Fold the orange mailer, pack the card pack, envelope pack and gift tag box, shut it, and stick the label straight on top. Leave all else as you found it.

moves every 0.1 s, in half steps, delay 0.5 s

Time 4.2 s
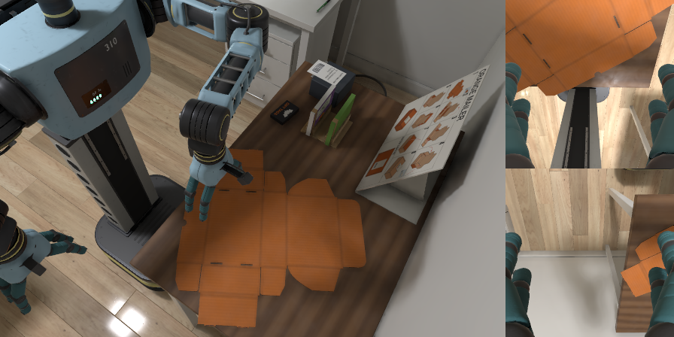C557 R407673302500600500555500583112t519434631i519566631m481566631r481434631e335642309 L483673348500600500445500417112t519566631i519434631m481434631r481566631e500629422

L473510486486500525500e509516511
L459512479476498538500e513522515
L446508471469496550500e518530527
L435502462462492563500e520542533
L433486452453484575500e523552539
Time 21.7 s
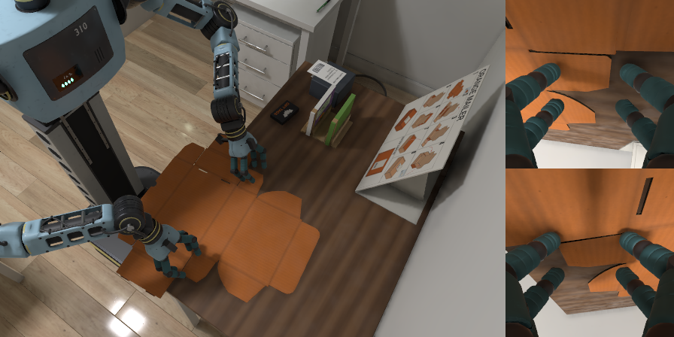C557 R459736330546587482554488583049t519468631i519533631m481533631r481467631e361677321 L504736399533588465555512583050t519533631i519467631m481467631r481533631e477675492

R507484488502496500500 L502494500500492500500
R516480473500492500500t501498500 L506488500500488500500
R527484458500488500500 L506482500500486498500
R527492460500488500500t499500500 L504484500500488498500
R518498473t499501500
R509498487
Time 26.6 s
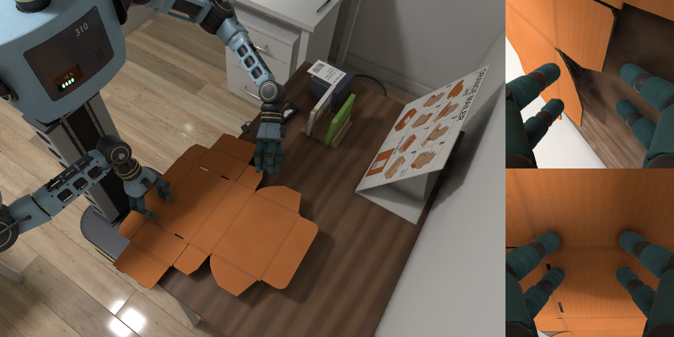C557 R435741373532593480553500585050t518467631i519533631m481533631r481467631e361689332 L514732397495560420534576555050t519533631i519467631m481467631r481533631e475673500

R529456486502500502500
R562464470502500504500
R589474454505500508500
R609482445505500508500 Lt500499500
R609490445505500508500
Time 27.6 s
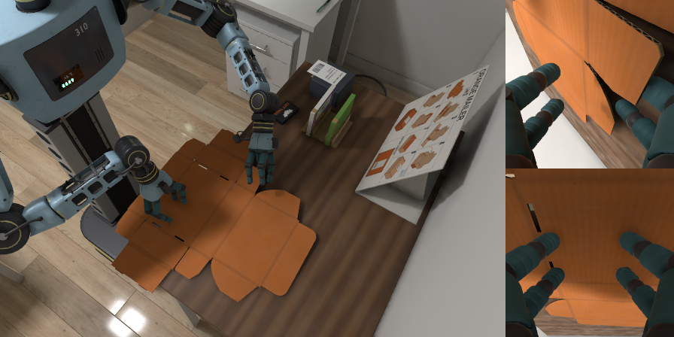C557 R452732364527595482553501585050t518467631i519533631m481533631r481467631e374686331 L510732390495562421535575557050t519533631i519467631m481467631r481533631e476674496

R498518498 L487476483525500486500
L482468473533500480500
L480468467536500476500
L475472462538500475500
L475476460540500475500
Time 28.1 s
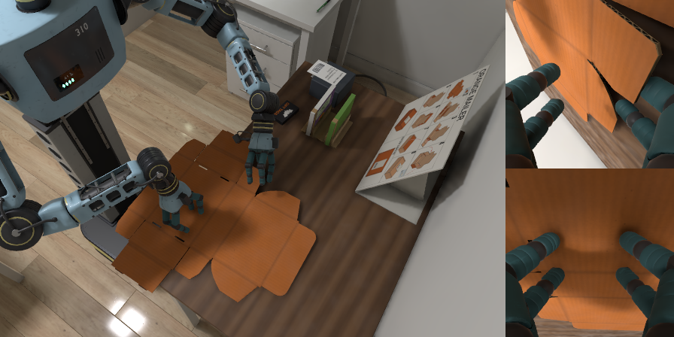C557 R459737360526595483553500585050t518467631i519533631m481533631r481467631e378686333 L509731389496563422536573558050t519533631i519467631m481467631r481533631e477673496

L473482456540498475500
L473486454538498475500
L471492452533498478500t500498500
Rt501500500 L471496452525500482500
L469504454517500489500
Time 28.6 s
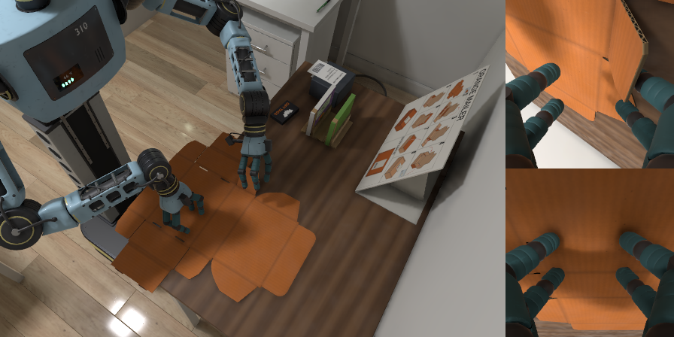C557 R459737360526595483553500585050t518467631i519533631m481533631r481467631e378686333 L505727384506580440546551573050t519534631i519467631m481467631r481533631e482669489

L469512456t500498499
L471520458
L473528462
L478534467
Ri500501501 L480536473
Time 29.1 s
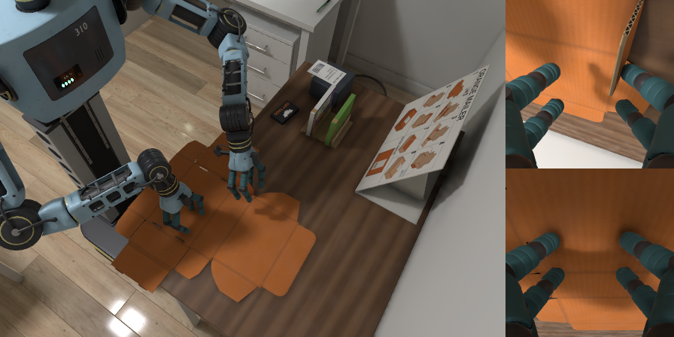C557 R459737360526595484553500585050t519467631i519533631m481533631r481467631e378686333 L501726375518589458551528582050t519533631i519467631m481467631r481533631e484670474

L487528483
Lt500499501
Ri500500501
hold
hold
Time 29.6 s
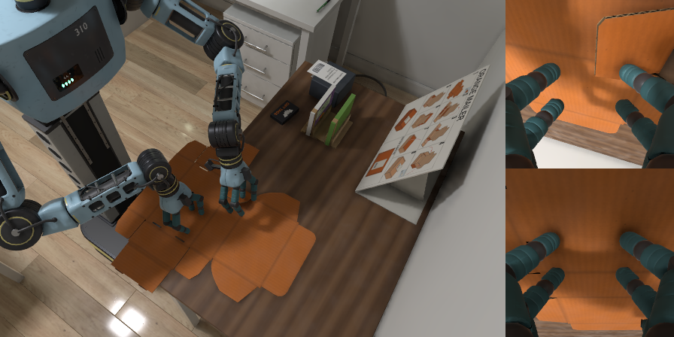C557 R459737360526595484552500585050t519467631i519533631m481533631r481467631e378686333 L496731368519590460551526582049t519532630i519467631m481467631r481533631e482673465

Lt500501500
hold
L500500500
Rt500499501i500500501
L500502500
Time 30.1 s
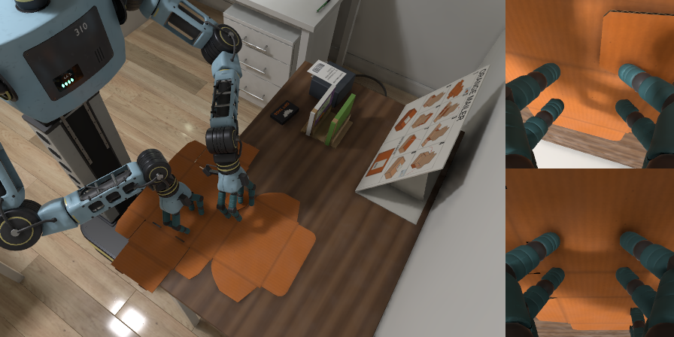C557 R459737360526595484552500585050t519467631i519533631m481533631r481467631e378686333 L495733366519590460551526582049t519532631i519467631m481467631r481533631e481674464

Lt500501500
hold
R498510500500500500500 L500500500
Lt500502500
L502498502
R496512500t501499500 L507484510
R496514498 L511468521
R496516498 L518460531
R496518498i500501500 L523460539e519476539
L529470546
L525478552502500498500t500499500
R496518500 L490490565505500492500
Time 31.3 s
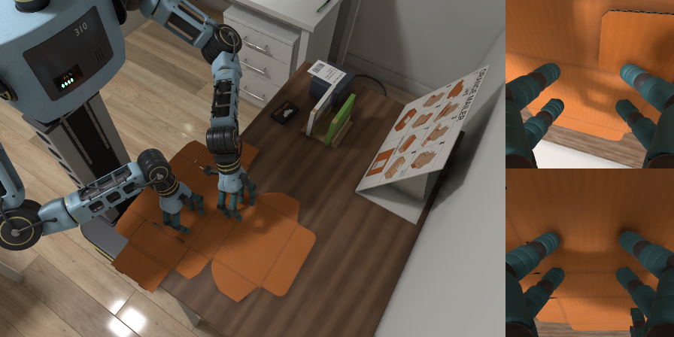C557 R459737360526595484552500585049t519467631i519533631m481533631r481467631e378686333 L496732367519590460551526582050t519534631i519467631m481467631r481533631e481673466

L449498574509498483500
L411504576508498475500
L390506571506496470500
R496518498 L378510566500496466500
L374510560498496464500
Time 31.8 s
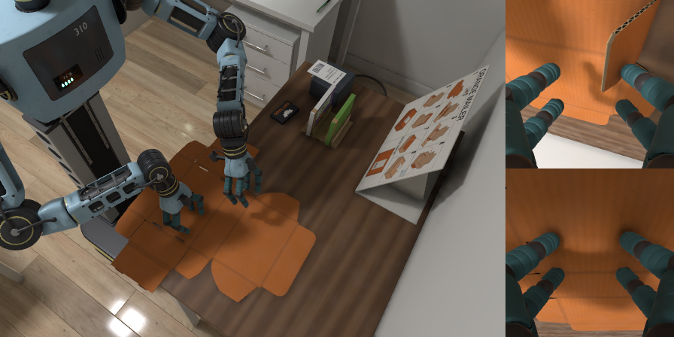C557 R459737360526595484552500585050t519467631i519533631m481533631r481467631e378686333 L500726376520589460551525582050t519534631i519467631m481467631r481533631e484669475

L372510559494496462500
L371508557494496462500e460552499
L371510557492496462500e455556489
L371510557492496464500
Rt500500501i500502502 L371514557490498467500
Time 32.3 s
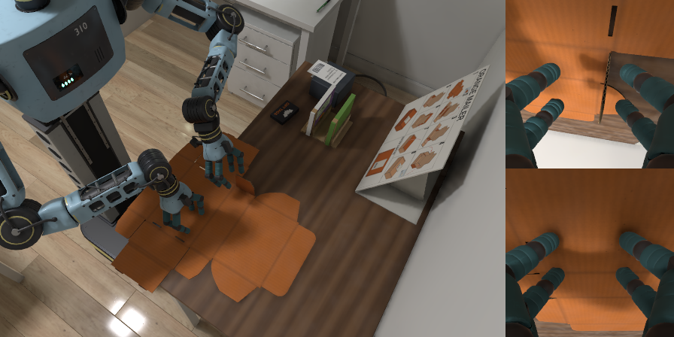C557 R459737360526595484552500585050t519467631i519533631m481533631r481467631e378686333 L483727391537586464553513584050t519533631i519467631m481467631r481533631e480674485

L374520558490498469500
L374526558488498473500
L383534556488498477500e405562512
L418558537491500485500e414546528
Ri500502501 L461578517
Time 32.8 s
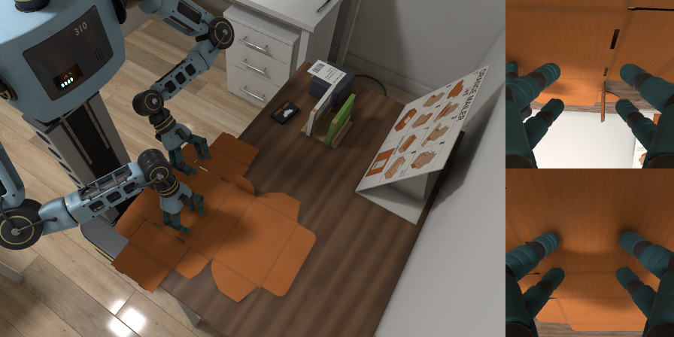C557 R459737360526595484552500585050t519467631i519533631m481533631r481467631e378686333 L458729403558572461553503585050t519533631i519467631m481467631r481533631e471685484

L509566491
L540538473
L544498473505500510500
L533468480511500517500
Rt501499501 L523450486516500525500
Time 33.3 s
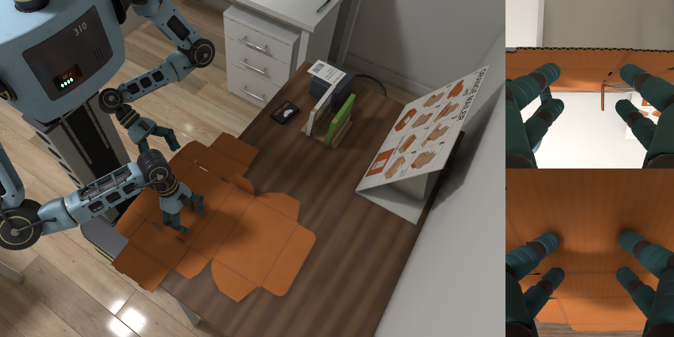C557 R459737360526595484553500585049t518467631i519533631m481533631r481467631e378686333 L436736413569558458552500585050t519533631i519467631m481467631r481533631e455695485

L523444486518500527500
L529446480518500529500
L534448476518500531500
Rt501499500i500502500 L540454473520500533500i500499500e535480484
L544458471520500533500e537480478
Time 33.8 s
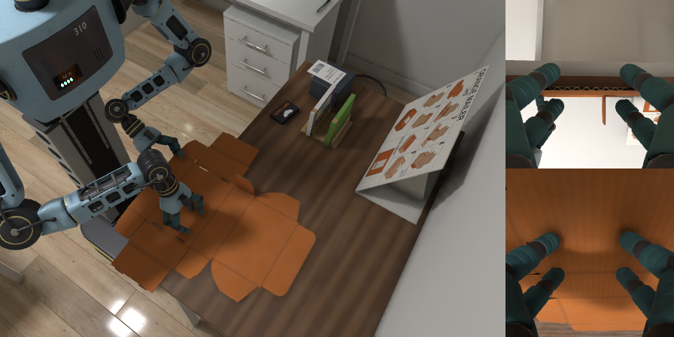C557 R459737360526595484553500585049t518467631i519533631m481533631r481467631e378686333 L442739409567562459552500585049t519533631i519467631m481467631r481533631e458694486

L550466469520500533500e542474471
L552474467520500531500e538476469
L554482464518498529500e532478472
L554490464514498525500i500499500
L554498464511498519500
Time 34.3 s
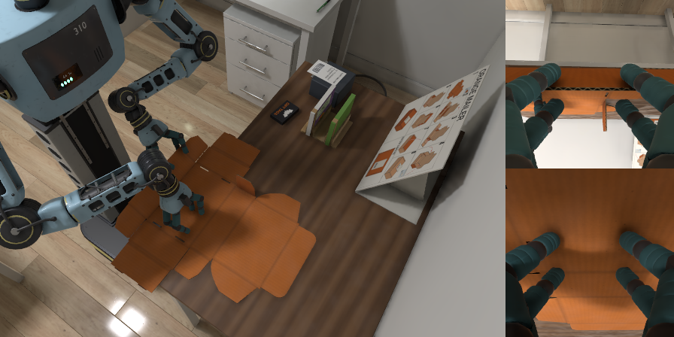C557 R459737360526595484553500585050t519467631i519533631m481533631r481467631e378686333 L447730406551580468553500585049t519533631i519468631m481467631r481533631e464690485

Ri500501501 L552506467509500515500
Rt500498501 L550516467507500514500i500498500
L546522471507498512500
L535518478505498508500
hold
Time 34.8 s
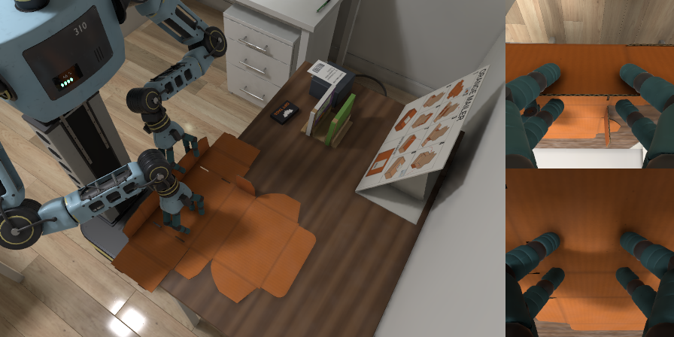C557 R460737360526595484553500585050t519467631i519533631m481533631r481467631e378686333 L456726401534592479553500585049t519533631i519467631m481467631r481533631e470686480

hold
Li500499501
hold
Rt501498501
L504504498
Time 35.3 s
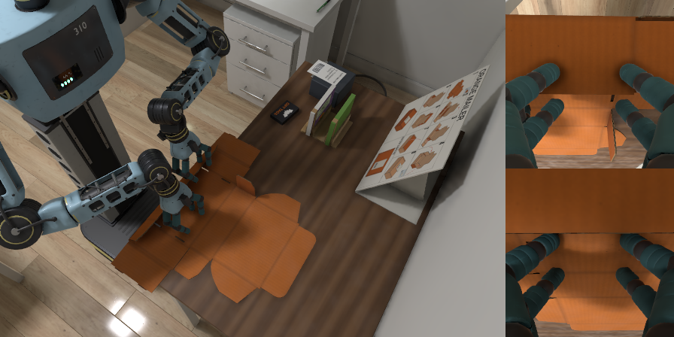C557 R460737360526595484553500585050t519467631i519533631m481533631r481467631e378686333 L464729395525595484553500585050t519533631i519467631m481467631r481533631e472685477

L490494507498498494500
L471484518495498490500
L450478531491500485500
L436480538491500485500
L446476538494500498500
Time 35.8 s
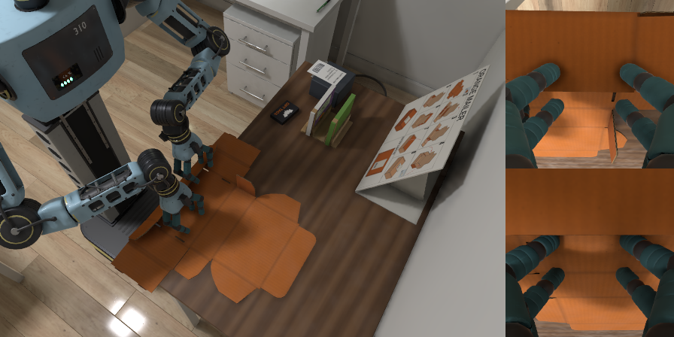C557 R459737360526595484553500585050t518467631i519533631m481533631r481467631e378686333 L464729395525596484553500585050t519533631i519467631m481467631r481533631e472685477

Ri500501501 L464466532501500518500
L480456529504502534500
L486456529505504544500
L484464535501506546500i500501500
L483474539497508546500
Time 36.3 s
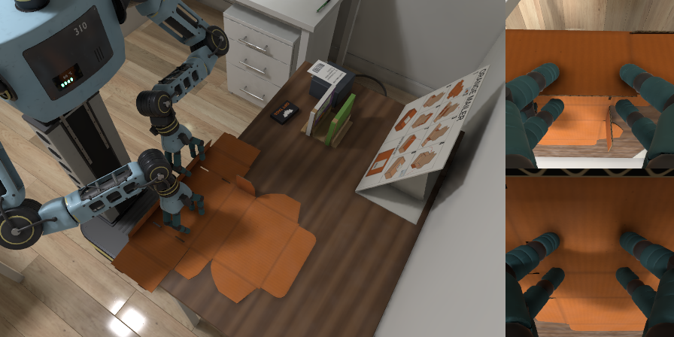C557 R460737360526595484553500585050t519467631i519533631m481533631r481467631e378686333 L456725401531593479553501585051t519533631i519466631m481467631r481533631e470686480

L481482545493508547500
L477488548489510547500
L477490548487510547500
L477492548487510547500
L479494545487508545500
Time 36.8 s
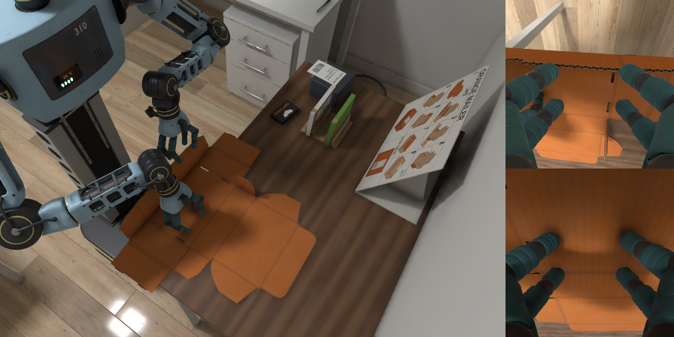C557 R460737360526595484553500585050t519467631i519533631m481533631r481467631e378686333 L452718407505598480553515583051t519533631i519466632m481467631r481533631e472683489

L481496543485506541500
L489504539476500534500
L496514532470492526500
L506524528465484516500
L510528525461480513500
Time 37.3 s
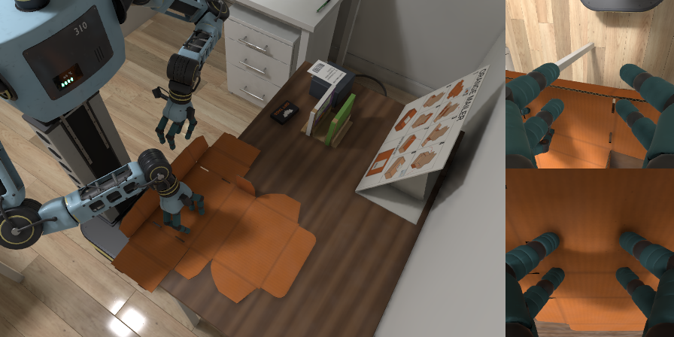C557 R460737360526595484553500585050t519467631i519533631m481533631r481467631e378686333 L447716417473592472551538577050t519533631i519467632m481467631r481533631e470674507

Ri500502501 L514530523458478509500
L514532523458476509500
L513532521458476507500
L517534521460474507500
L529530510472480502500
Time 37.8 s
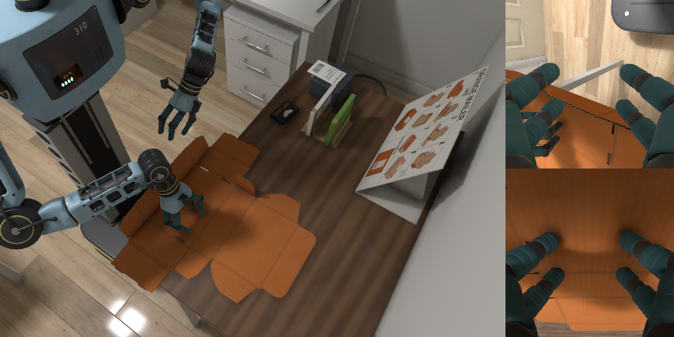C557 R460737360526595484553500585050t519467631i519533631m481533631r481467631e378686333 L445718423459578453538561569050t519533631i519467632m481467631r481533631e466657523

L544522493
L550510475494498498500
L552502465
Rt500499501i500503501 L552500463500504500500
L550500461500504500500
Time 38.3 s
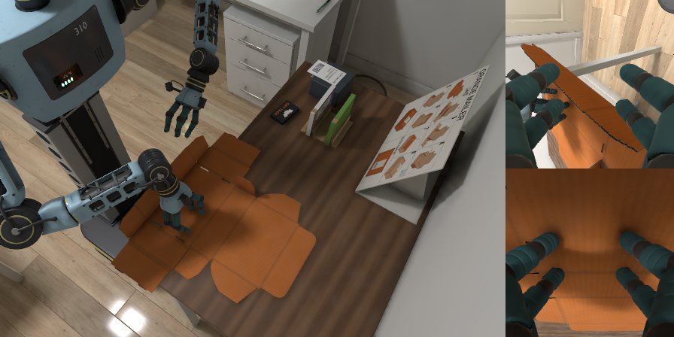C557 R460737360526595484553500585050t519467631i519533631m481533631r481467631e378686333 L448724427464559428524581554050t519533631i519467632m481467631r481533631e465646527

L547500457500506500500
L541500451500508500500
L533500446500512500500
L524498440500512498500
L512498437500512498500
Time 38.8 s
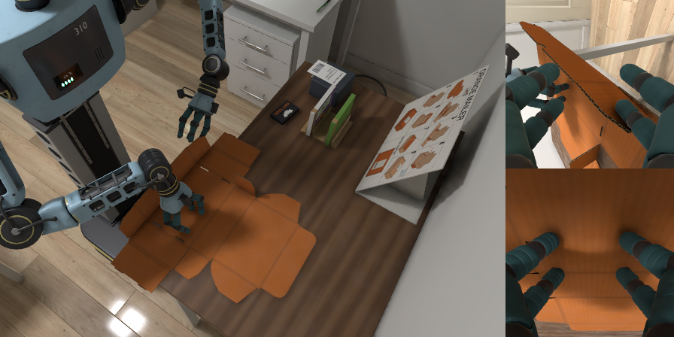C557 R460737360526595484553500585050t518467631i519533631m481533631r481467631e378686333 L459725421464557426525582552050t519533631i519467632m481467631r481533631e464654526

L504498436500512498500
L488500439502510500500
Rt501499500 L476500443502510500500
Ri500503501 L463500448500508500500r500499501
L455500453500508500500e508524465
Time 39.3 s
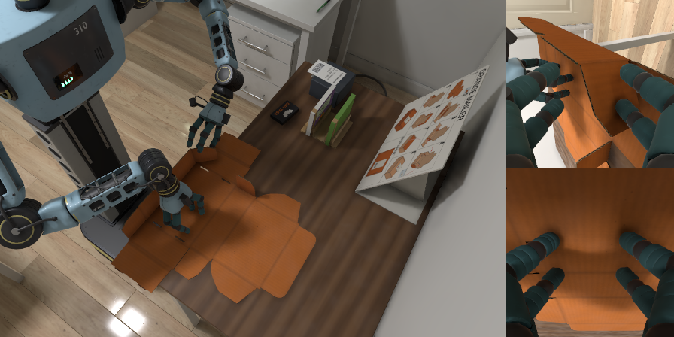C557 R460737360526595484553500585050t518467631i519533631m481533631r481467631e378686333 L465725411459557429528582549050t519533631i519467632m481467631r481533631e465667518

L445500460500508500500
Ri500504501 L444500470500508500500t500498500r500500499
Rt501500501 L455500481
hold
hold
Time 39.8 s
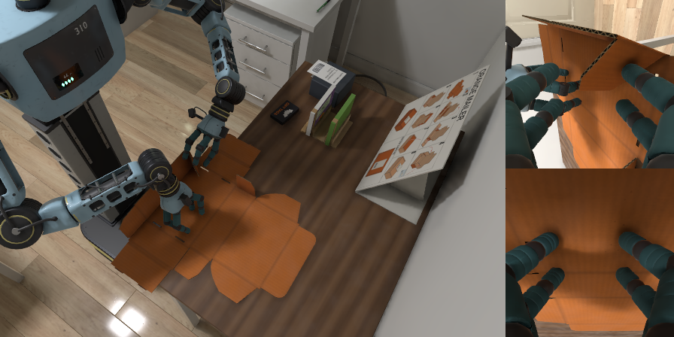C557 R460737361526595484553500585050t519466631i519532631m481533631r481467631e378686333 L461725400454557432532582548051t518534631i519467632m481467631r481533631e467675509

L496500498
hold
Lr500500501
Rt500499501
hold
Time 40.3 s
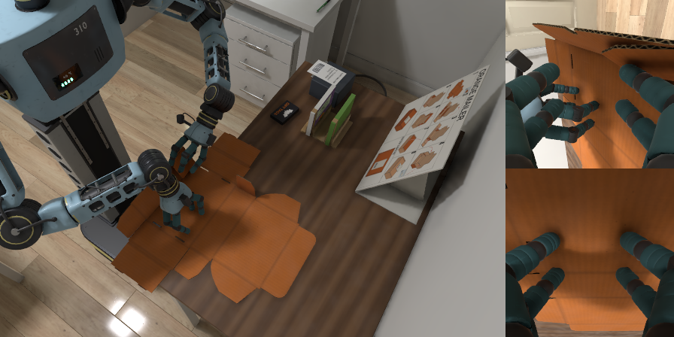C557 R459737360526595484552500585050t519467631i519533631m481533631r481467631e378686333 L453725396452557434534582547050t518532631i519467632m481467631r481533631e467677506

L498500498
Lt501500500
Lt501501500
hold
Rt501498501 Lt500501500
hold
Ri500502502
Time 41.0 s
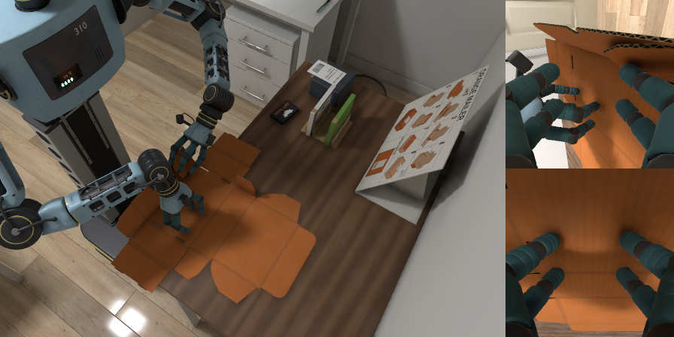C557 R459737360526595484553500585050t518467631i519533631m481533631r481467631e378686333 L453725396452557434534582547050t518532631i519467632m481467631r481533631e467677506

L506500500t500511500i500491500m500490500r500509500
L522498503500498500500t500526499i500479500m500478500r500521500
Ri500503501 L541496511500494500500t500535498i500471500m500471500r500529500
Rt500499500 L556494526500492500500t500531495
L557494540502488496500t500524494i500487499r500513499
L551492549507484488500t500514495
L537494544515482479500t500495502
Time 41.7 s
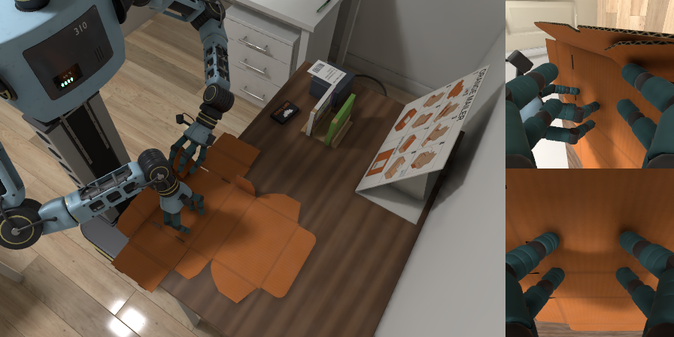C557 R460737360526595484553500585050t519467631i519533632m481533631r481467631e378686333 L454725396452557434534582546067t519542631i519459632m481459632r481540632e467677506

L520494529520480471500t500487505
L505496512522480466500t500487505
L496496500520480463500t500493502
L494500496519480461500
L496502494519480459500
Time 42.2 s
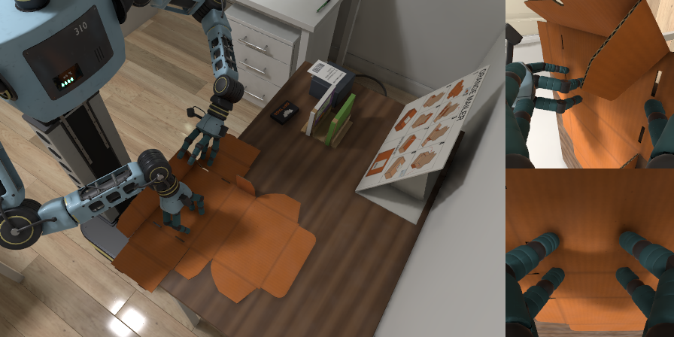C557 R460737360526595484553499585050t518467631i519533631m481533631r481467631e378686333 L464724404461562432533579552112t519577626i519437632m481437631r481562632e468670513

Rt501499501i500504501 L498504494519480457500
L499506492517482457500
Ri500504500 L501508492517482455500
L503512490517484455500
L503516490517486453500
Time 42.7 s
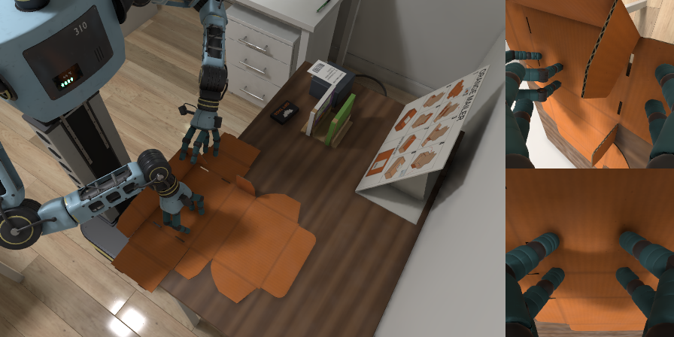C557 R459737360526595484553499585050t518467631i519533631m481533631r481467631e378686333 L465724405487578439543560567110t519563631i519437631m481437631r481563631e469668514

L505518490517488453500
Ri500503501 L507520489517490453500
L511522489519492453500
L515526489519494453500
L517528489517496453500
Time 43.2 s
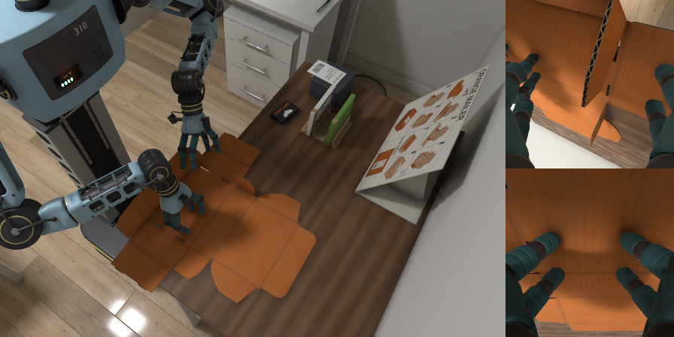C557 R459737360526595484553500585050t519467631i519533631m481533631r481467631e378686333 L466726404519584449550537579110t519563631i519437631m481437631r481563631e465678508

L521528487515498457500
L529520482510498469500
L535514478
L540508473501500492500
Ri500502501 L542506473500500496500
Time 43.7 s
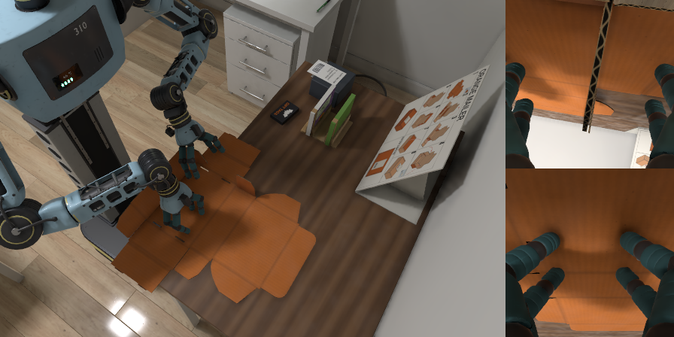C557 R459737360526595484553500585050t519467631i519533631m481533631r481467631e378686333 L470730403548578460553511584110t519563631i519437631m481437631r481563631e460688499

L540508473498500496500
R498508496502500498500t501498501 L536514476496500494500
R503482486508500495500 L529522482493500490500
R512460471516500493500i500502501 L517526489493500490500
R525454450525498490500t500497500i500500501 L512524493
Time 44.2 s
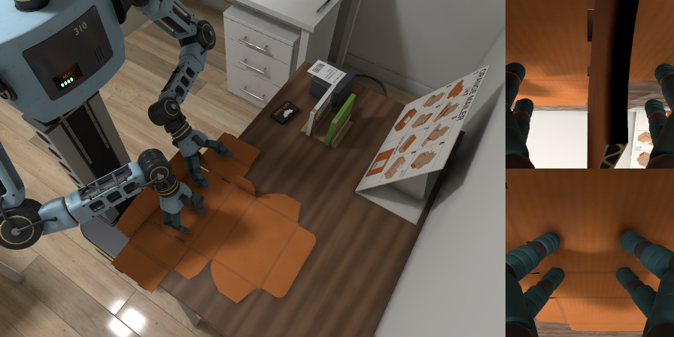C557 R459737360526595484553500585050t519467631i519533631m481533631r481467631e378686333 L477733398559572464553500585110t519563631i519437631m481437631r481563631e460690493

R538458435535498488500i500498500
R545468425541496487500t499501499i500498499
R549472421545498485500
R549474419545498485500
R547476419545498483500 Lt500498501
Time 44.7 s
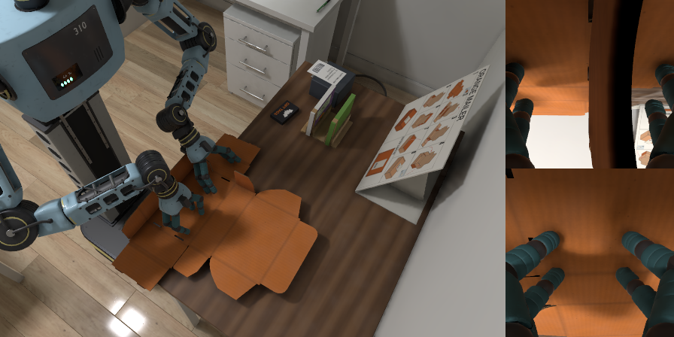C557 R461733357528595490552493585053t519466632i519535632m481533631r481467631e377684330 L481735395560570462553501585111t518564631i519437631m481437631r481563631e461690491

R545480421543500481500
R539486423541504479500
R533496430538510475500
R526504432536514474500
R520512435534516472500 Lt501497502
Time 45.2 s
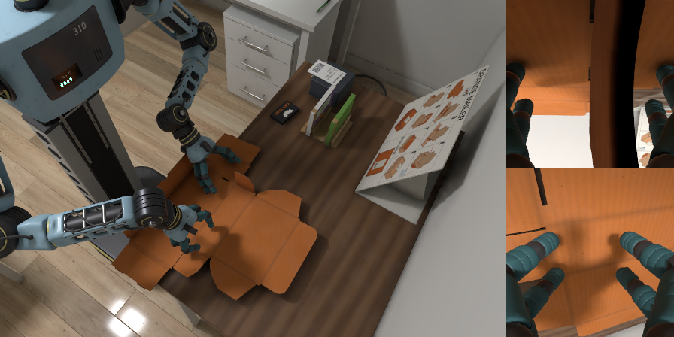C557 R470727343536591519549464579050t519467631i519533631m481533631r481467631e374680325 L481735395559571462553501585111t518564630i519437631m481437631r481563631e461690491

R518514435532518472500 Li500500499
R518516437532520472500 Lt501496501
R518516437532520472500 L508516499495500488500t501498501
R518516437532520472500 L506514500491500483500t501495501i500506502m500506501r500494501
R514520445530520474500 L504510502486500477500t500493502i500511503m500510502r500490502
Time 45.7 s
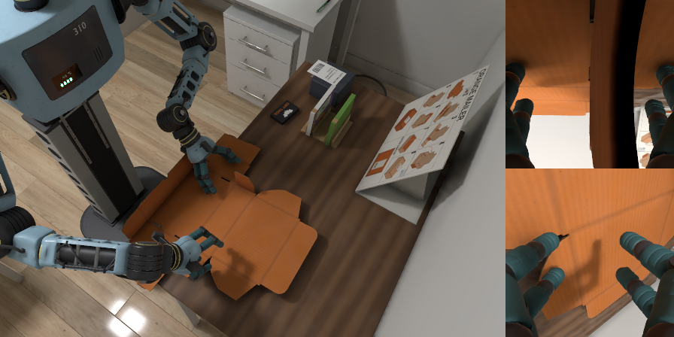C557 R477725329552576540544436563050t519467631i519533631m481533631r481467631e375680325 L481735395559571462553501585111t518564631i519437631m481437631r481563631e461690491

R507528461526518474500 L502508502484498473500t500494502i500509503m500508502r500492502
R501530480521514477500 L502508502484498473500i500507503m500503501r500497501
R499524492 L502506502484498473500t501496501i500505502m500498500r500502500e488506507
R504514504 L504506502486498475500t501497500i500504501m500496499r500504499
R518506523 L506508502489498479500t501498500i500503501m500496499r500504499
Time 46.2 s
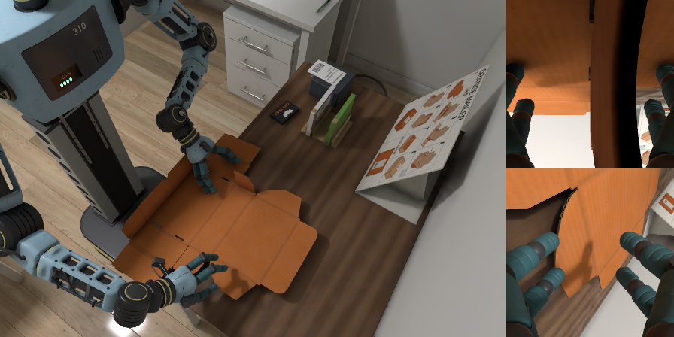C557 R480728316570554547537416540050t519467631i519533631m481533631r481467631e378683329 L481734395562568461553500585111t518564631i519437630m481441632r481558632e460690492

R529502542 Lt501499500i500502501r500504499
R536502556500500500500 L508512499m500497499
R536502554 Li500502501
R524502536 Lr500502499
Li500501501
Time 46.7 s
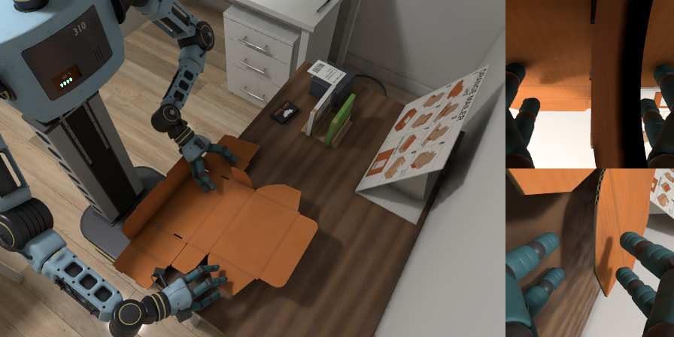C557 R481731315578542547530410530050t519467631i519533631m481533631r481467631e380685332 L480733396569558456553501585109t518562631i519437631m481442633r481558633e459691494

Lm500499500
hold
Lt501500500i500501500
hold
hold
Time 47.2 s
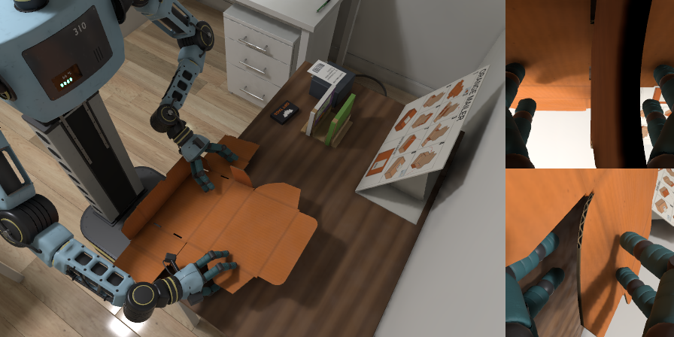C557 R486731323578542547530410531050t519467631i519533631m481533631r481467631e381687335 L480733396570556455553501585109t518562631i519437631m481439632r481561632e459691494

R504502500
R506504500
R506504500
hold
hold
hold
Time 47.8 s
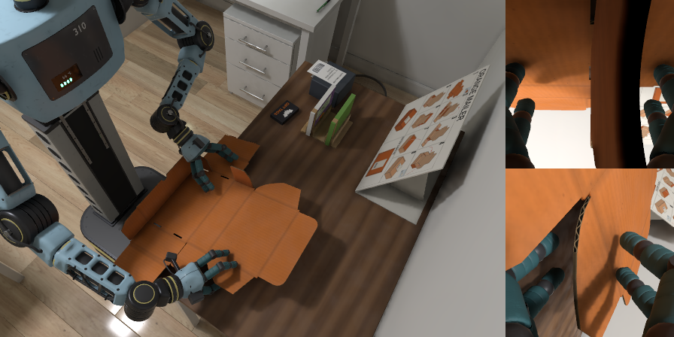C557 R486731324578541547530410530050t519467631i519533631m481533631r481467631e381687335 L480733396570556455553501585109t518562631i519437631m481438632r481561631e459691494

L508512497502500502500
L510516495509500511500
L514520495513500519500
R502500502498500498500 L514524495515500521500
R498492504491500487500 L510524497513500521500
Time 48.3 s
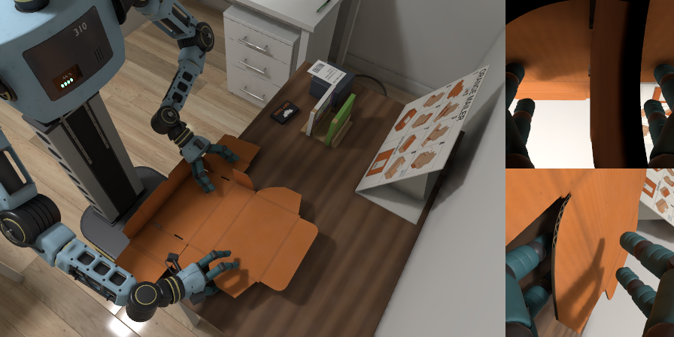C557 R487732323578541547530409530050t519467631i519533631m481533631r481467631e382687335 L480733396571555456553500585109t519562631i519437631m481438632r481561631e459691494

R495482508484498475500e468518506 L504524502513500521500
R489472511480494465500e460520509 L502524504513498519500
R485464513477490461500t500502500 L498520504513500517500
R481460515475486462500 L496520504509500513500
R479460515475482462500t500503500
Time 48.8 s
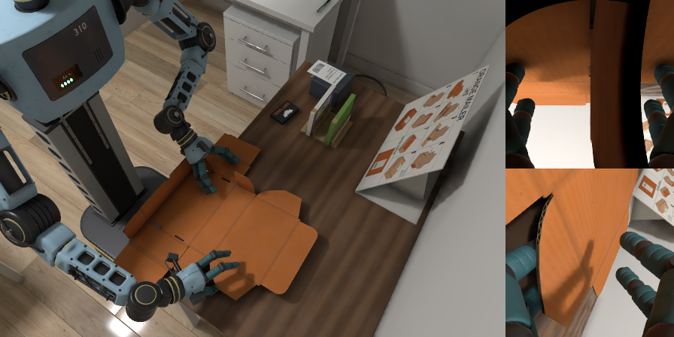C557 R487732323578541547529410531051t519466631i519533631m481533631r481467631e382687336 L482735395563567460553500585109t519563631i519437631m481438632r481561631e461691491

R477460518476480464500t500502500i500498500m500498500r500502499
R473460520476480464500t500505500i500493499m500493499r500508499
R471460522476480466500t500508499i500489498m500488498r500513498 L496518506
R469460522476480466500t500507499m500491498r500511498
R467462522480480469500t500506499i500494499m500494499r500508499
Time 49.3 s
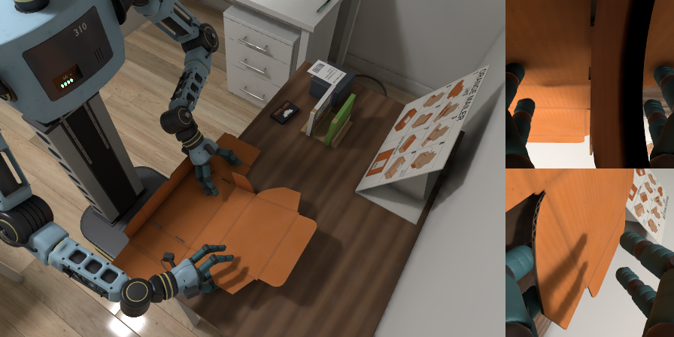C557 R485726325584529546506411545052t519465631i519533631m481533631r481467632e374691337 L482737395554577466552501585109t517563631i519437631m481438632r481561631e462690489

R465462522484482473500t500504500i500498500m500498500r500504500
R462464525486482477500i500500501m500500501r500501501
R460466527487482479500t500502500i500501501m500501501r500499501
R458468529485482481500i500502501m500502501r500499500
R458472531485484483500t500498500i500509501m500509501r500492500
